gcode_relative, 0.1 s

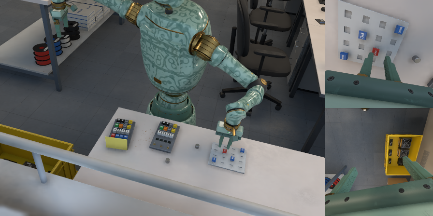R 442 -438 1054, 0 0 -100, 76 65 0, 110. L 265 532 796, 2 -2 -100, 49 -87 3, 27. Base. Camera 1208 927 1817, -59 -49 -65, -68 73 7

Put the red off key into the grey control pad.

T2 G91 G1 X-0.6 Y0.7 Z0.5
